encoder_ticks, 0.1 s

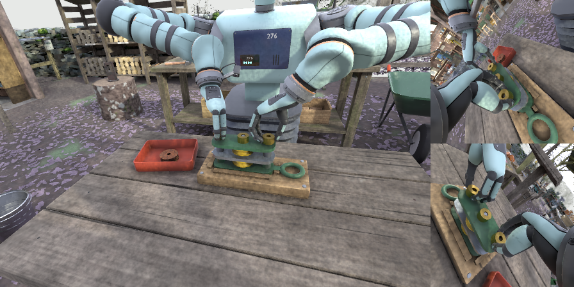R joints 104 57 -93 125 75 -72 103, 464 -61 123, -1 0 -100, 93 36 -1, 20, tips 12 25 104, 18 58 105, 4 57 105. L joints 90 58 -77 105 125 -59 -15, 467 60 122, 0 2 -100, -1 100 2, 20, tips 15 -24 104, 18 -56 105, 3 -57 105. Torso joints 212. Base. Camera 932 79 377, -82 -27 -50, -28 96 -7
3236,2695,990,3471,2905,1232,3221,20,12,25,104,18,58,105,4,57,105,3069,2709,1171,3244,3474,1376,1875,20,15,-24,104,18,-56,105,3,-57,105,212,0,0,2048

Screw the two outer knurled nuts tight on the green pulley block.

3306,2601,943,3449,3023,1015,3606,6,15,44,97,17,44,101,4,51,103,3043,2626,1227,3100,3695,1134,1591,5,13,-38,100,18,-46,102,4,-52,103,212,0,0,2048
